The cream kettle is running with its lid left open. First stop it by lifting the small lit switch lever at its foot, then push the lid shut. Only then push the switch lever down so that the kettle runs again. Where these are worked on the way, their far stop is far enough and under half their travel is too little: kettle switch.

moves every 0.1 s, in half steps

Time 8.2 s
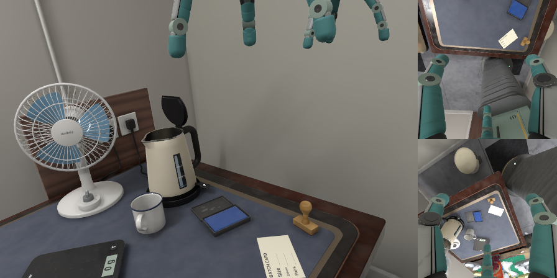C519 R572503404500600500483500401142t500418647i571541647m429541647e538461350 L513497330500600500517500599142t500582647i571459647m429459647e527455265

R504502501 L504502501
R503502503e501500466 L502502501
R500502503e508486457 L502502501
R503504505e519468451 L505502504
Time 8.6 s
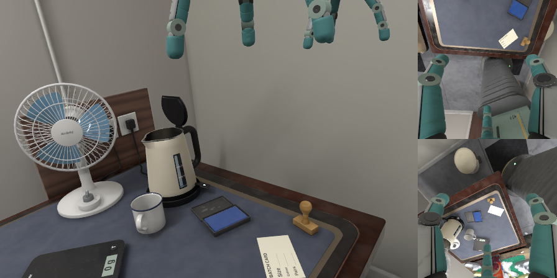C519 R572503403500600500483500401142t500418647i571541647m429541647e538460349 L512498329500600500517500599142t500582647i571459647m429459647e527455265

Rt500501500i499499500m501499500e526458446
R499508507500498503500t500510500i492495500m508495500
R491518508503496505500t500512500i490494500m510494500e506494460
R474538514506490508500t500511500i490495500m510495500 L503502503
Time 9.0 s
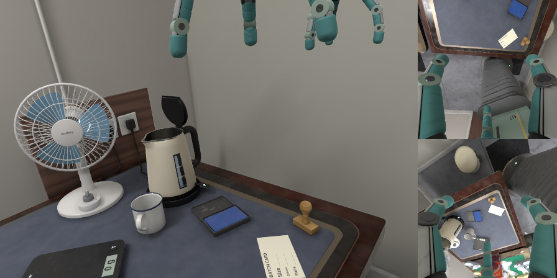C519 R571505404499600501484501401128t500428647i562536647m438536647e542454346 L513497330500600500517500599142t500582647i571459647m429459647e527455265

R456558520509482514500t500508499i491495499m509495499
R438578525511476518500t500506500i491495500m509495500e475548470 L502502501
R427594532514472523500t500505500i491494500m509494500e481538470
R421604535514470526500t500506500i490494500m510494500e488526471
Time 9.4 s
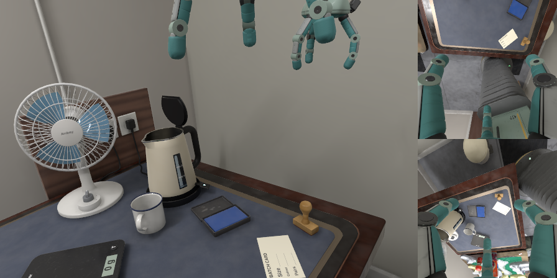C519 R561517408489599506497506400107t500436647i552530647m448530647e539459345 L512498330500600500517500599142t500582647i571459647m429459647e527455265

R417608536516468527500t500507500i490494500m510494500e487526481
R417608536517468529500t500508500i490495500m510495500e488524489
R416610538517468529500t500508500i490494500m510494500e484528500
R416610538517468529500t500508500i490494500m510494500e484532512
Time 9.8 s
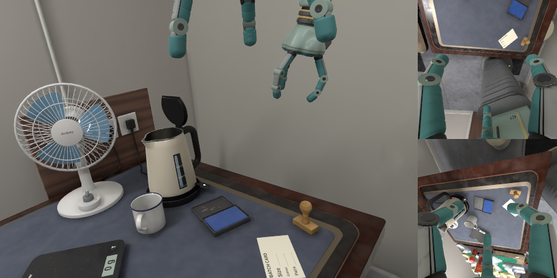C519 R548531413475596510511514402086t500444647i542524647m458524647e538461347 L513497330500600500517500599142t500582647i571459647m429459647e527455265

R416610538516468527500t500508500i490494500m510494500e476550519
R415610539516466527500t500508500i489494500m511494500e468572525
R415610539517466529500t500511500i489494500m511494500e463590526
R415612539517466529500t500512500i490495500m510495500e466588529
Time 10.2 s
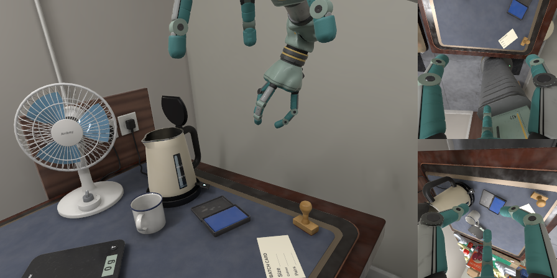C519 R534548419459590512526524407061t500454647i530517647m470517647e534469355 L513497330500600500517500599142t500582647i571459647m429459647e527455265

R415612539517468529500t500512500i495497500m505497500e471592533
R415612539517468529500t500512500i497498500m503498500e478588540
R415610539517468529500t500502499i497498499m503498499e480602535
R415612539517466529500t500508497i487493495m513493495e482620535
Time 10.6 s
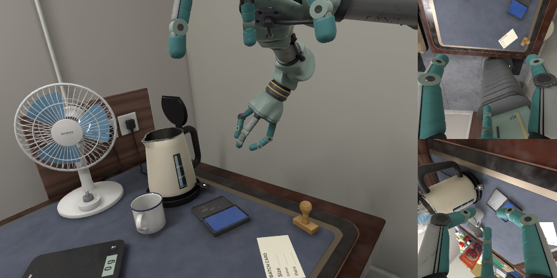C519 R518567425442581511539539417042t500467646i524514647m476514647e531482365 L513498330500600500517500599142t500582647i571459647m429459647e527455265

R413612541517466529500t500505500i499500500m501500500
R415610539516466527500t500509498i491495496m509495496
R417608539516468527500t500497501i506503502m494503502
R427596534514472523500t500500501
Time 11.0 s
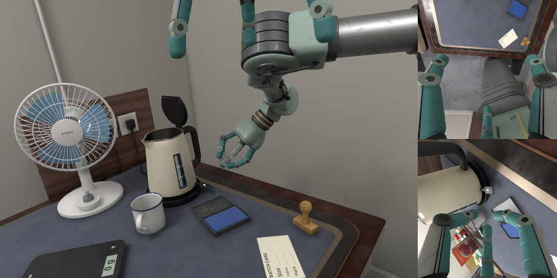C519 R505582430431572507546550427028t500474645i517510644m483510644e530502372 L512498330500600500517500599142t500582647i571459647m429459647e527455265

R438584531513476522500e513594530
R452564524510480516500e513570522
R466548518508486512500
R479530511
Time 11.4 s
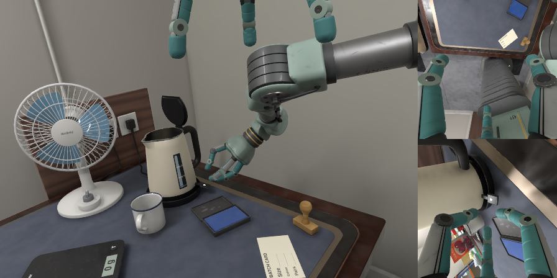C519 R496593434424565502549559436038t500473647i523513646m477513646e533516379 L513498330500600500517500599142t500582647i571459647m429459647e527455265

R490516505502496504500
R499506502500498503500
R502502501
hold
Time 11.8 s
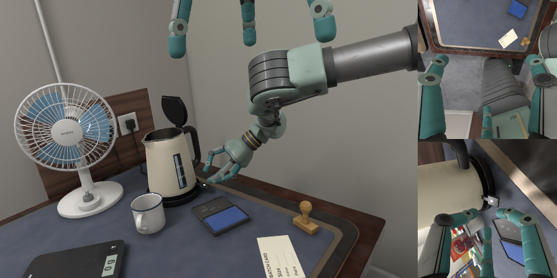C519 R494595435423563501549561437038t500473647i523513646m477513646e533518379 L512497330500600500517500599142t500582647i571459647m429459647e527455265

hold
hold
hold
R505504504
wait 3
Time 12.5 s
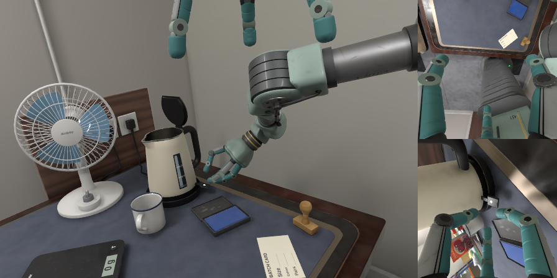C519 R494595435423563501549561437038t500473647i523513646m477513646e534518380 L512498330500600500517500599142t500582647i571459647m429459647e527455265

R497518503
R490536502
R482548505
R476550506
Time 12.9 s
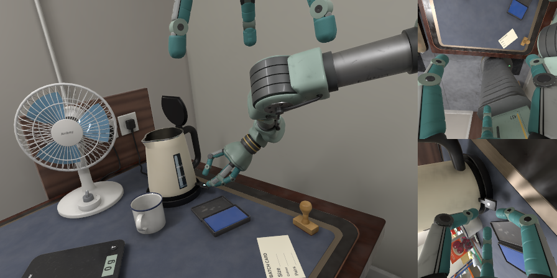C519 R493598435423563501549561437038t500473647i523513646m477513646e534522380 L513497330500600500517500599142t500582647i571459647m429459647e527455265

R475538507e505540486
R473528506e503538481
R473514506e499522483
R473508506
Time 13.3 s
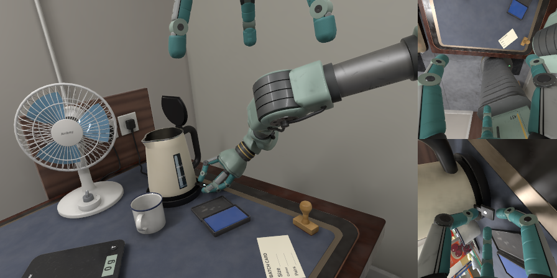C519 R488604436423563501549561437038t500473647i523513646m477513646e536528380 L513497330500600500517500599142t500582647i571459647m429459647e527455265

R483504507
hold
hold
hold
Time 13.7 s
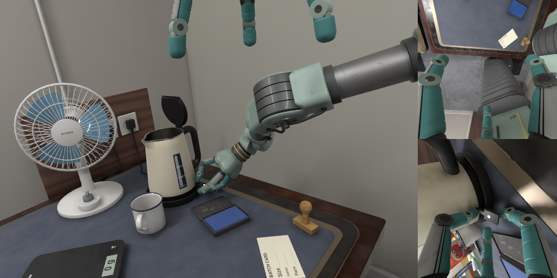C519 R486604437423563501549561437038t500473647i523513646m477513646e536528380 L513497330500600500517500599142t500582647i571459647m429459647e527455265

hold
R502500501498500490500t500508500i493496500m507496500
R500498503496500480500t500503499i497498499m503498499
R499494504494500473500t500511496i487492494m513492494
R500494506494500471500t500505500i499500500m504498500
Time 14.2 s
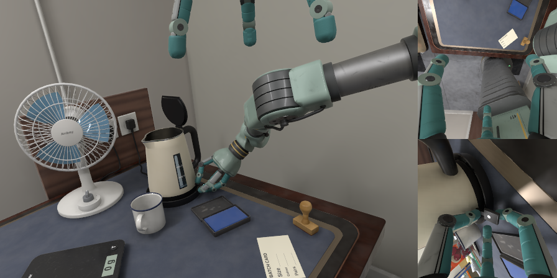C519 R486604437428569500553556436027t500478645i519511645m482510645e535526380 L513498330500600500517500599142t500582647i571459647m429459647e527455265

R500494506492500469500t500502501i502501501m501499501
R500496506493500472500t500495502m499501503
R503500505494500479500t500499500i501501501
Rt500510496i487493494m512494494
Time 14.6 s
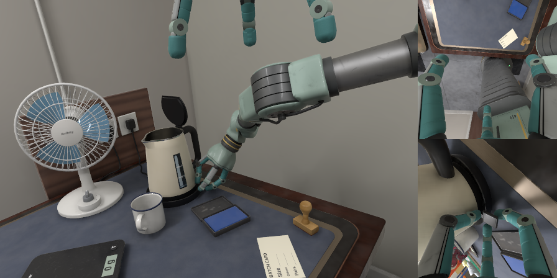C519 R486603438438578498560546434026t500479646i520511646m484509646e535524381 L512498330500600500517500599142t500582647i571459647m429459647e527455265

R503500503t500503500i498499500m502499500
Ri498499501
Rt500500501i502501501m498501501
Rt500511495i487492494m512493493
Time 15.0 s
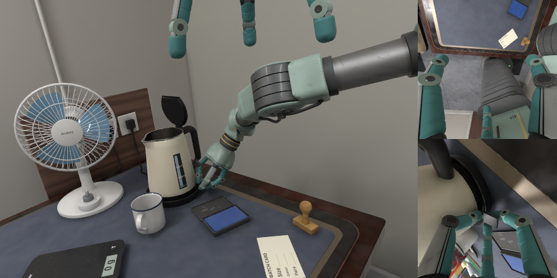C519 R486603438441580497562543434017t500482646i515509645m488507645e535523381 L513498330500600500517500599142t500582647i571459647m429459647e527455265

Rt500521489i476486484m524486483
Rt500522487i475485482m525485481
R506502500t500519489i480488486m520488486
Rt500515492i485491490m516490489
Rt500513493i487492492m513491491
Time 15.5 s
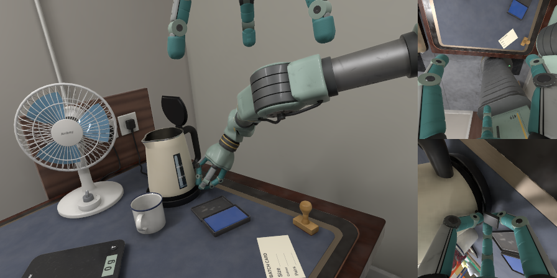C519 R485604438440580497562543434006t500486645i510505643m493504642e535524381 L512498330500600500517500599142t500582647i571459647m429459647e527455265

Rt500512494i488494493m512492493
Ri489494494m511493494
Rt500511494i490495494m510494494
R506500502i491495494m509494494
R507500501t500506497i495497497m505497497
R510500501t500500501i499500500m500499500
R513500501t500498500i501501500m499501500
Rt500498500i502501500m498501500
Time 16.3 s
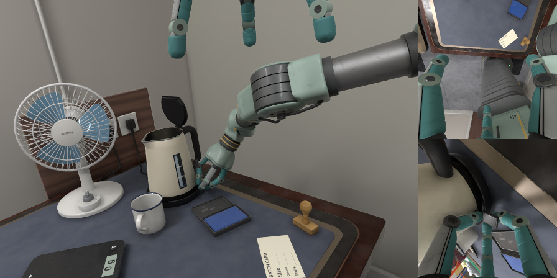C519 R486604437440580497562543434010t500483646i511506644m491504644e535523381 L512498330500600500517500599142t500582647i571459647m429459647e527455265

Rt500498499i503502500m497502500
Rt500493499i508505500m490506501
Rt500485499i516510501m483510502
Rt500483499i514508502m484509502
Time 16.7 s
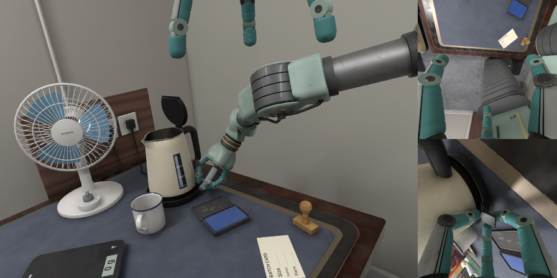C519 R486603438441580497562543434027t500475646i518510644m483509644e535523381 L513497330500600500517500599142t500582647i571459647m429459647e527455265

Rt500490501i510506502m489507502
Rt500498501
R507500498m497502501
R520498496
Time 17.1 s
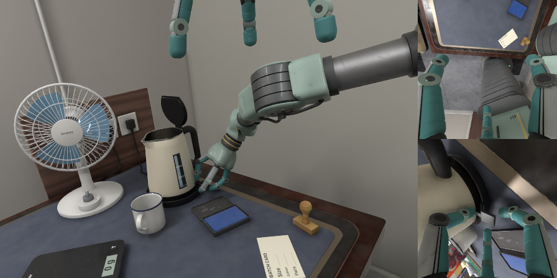C519 R487603438441580497562543434048t500467646i528516646m473516646e535523381 L513497330500600500517500599142t500582647i571459647m429459647e527455265

R534492492t500499501
R548484491t500500501
R545468497t500501500
R534450506e488452489
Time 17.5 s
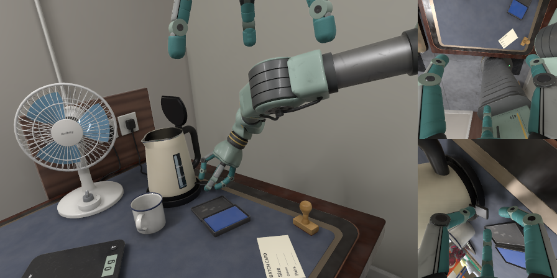C519 R492601436440580497561543434050t500466647i528516646m472516647e534521379 L512498330500600500517500599142t500582647i571459647m429459647e527455265

R517424517
R505400528
R499380534
R498370538
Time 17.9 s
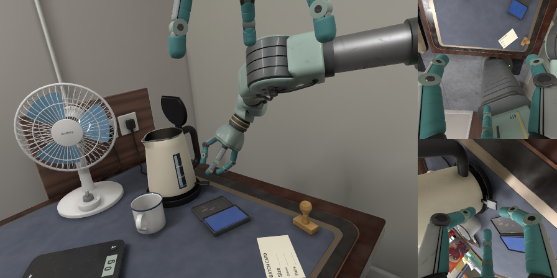C519 R494589439440580497562543434049t500467647i528516646m472516647e533510380 L512498330500600500517500599142t500582647i571459647m429459647e527455265

R497366540
R497364540
R495366539e509416511
R495370539
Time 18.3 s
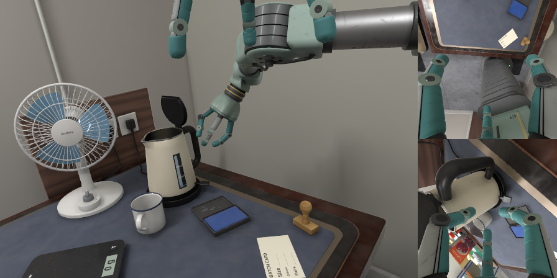C519 R493568445441580497562543434049t500467647i528516646m472516647e534496383 L513498330500600500517500599142t500582647i571459647m429459647e527455265

R498382536
R498398530
R500420524
R500442518
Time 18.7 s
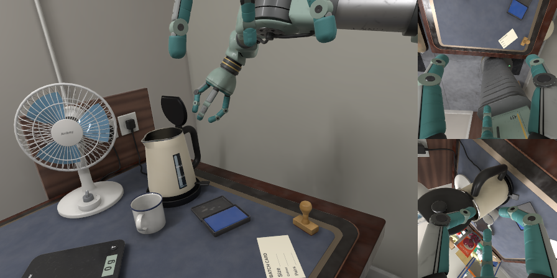C519 R492548450441580497562543434049t500467647i528516646m472516647e537486386 L513498330500600500517500599142t500582647i571459647m429459647e527455265

R499464513
R501480508
hold
hold
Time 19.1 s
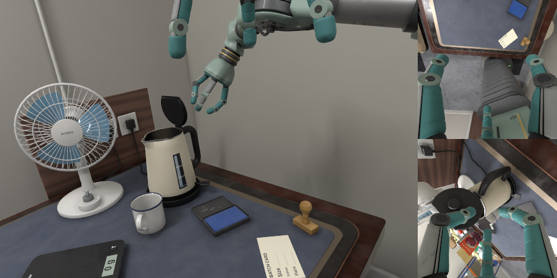C519 R491543452441580497562543434049t500467647i528516646m472516647e538484387 L513498330500600500517500599142t500582647i571459647m429459647e527455265

hold
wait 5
R495496506t500508500i494496500m507496500
R482488511t500512500i490495500m510494500
R461476517t500512500i490495500m510494500
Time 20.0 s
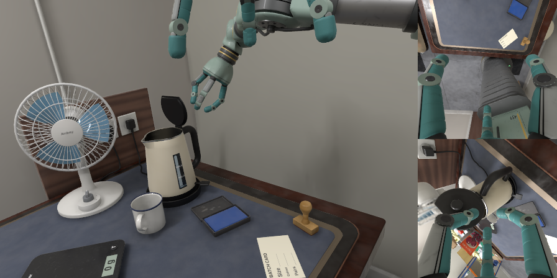C519 R490541453441580497562543434034t500476647i522513646m478513647e538484388 L513497330500600500517500599142t500582647i571459647m429459647e527455265

R444468518t500512500i490494500m511494500
R435470507t500512500i490494500m511494500
R433478492500498500500t500505500i491494500m509495500
R436492470t500505500i496497500m505497500
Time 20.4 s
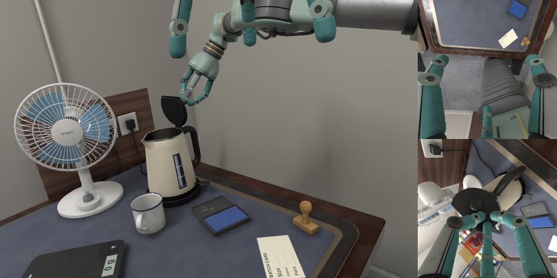C519 R481537454441581497562543434012t500487647i513507647m488507647e540486391 L513498330500600500517500599142t500582647i571459647m429459647e527455265

R439504454t500501499i499500499m502499499
R440520442t500507497i494497496m507496496
R441534437t500512494i487493492m514492491
R445552438t500501501i499499501m500500501
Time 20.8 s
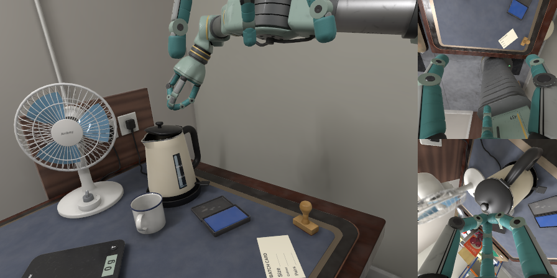C519 R470539446441581496562543435000t500492644i507504644m494504644e536488386 L512498330500600500517500599142t500582647i571459647m429459647e527455265

R453566445t500501500i498499500m503498499
R463574457t500499500i501500500m501499500
R474576469t500498501i501501501m498501501
R485568481
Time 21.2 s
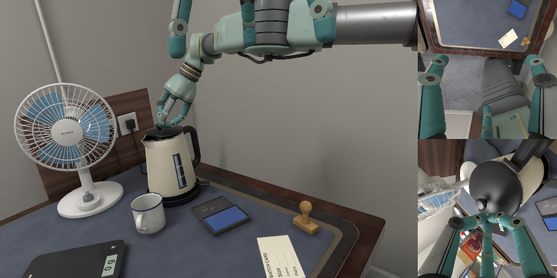C519 R463551437441581496562543435003t500490646i509505645m493504646e533495380 L512498330500600500517500599142t500582647i571459647m429459647e527455265

R494558489i501501502
R500546494
R501540496
R500532497i505504504
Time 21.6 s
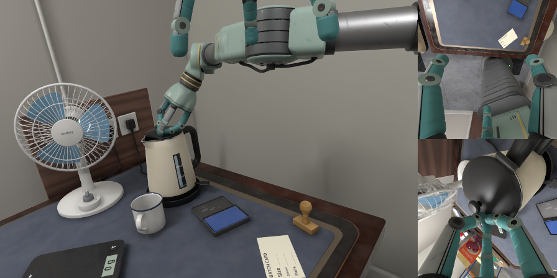C519 R462555436440580497562544435001t500489647i504501643m490504646e532499379 L513497330500600500517500599142t500582647i571459647m429459647e527455265

Ri507506505
Ri509508506
Ri510509506m501503501
Ri512510507m501504501
Ri513511507
R499522502i514512508m502505501
R500510500i515514508
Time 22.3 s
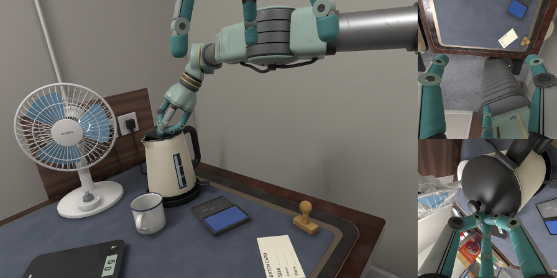C519 R462555436440580497562544435001t500488647i503500643m490503646e533500380 L513497329500600500517500599142t500582647i571459647m429459647e527455265

R506490500i516514508
R514466499i517515509m501505501e496468483
R531454501i517515508m501502500
R555452504m499498500
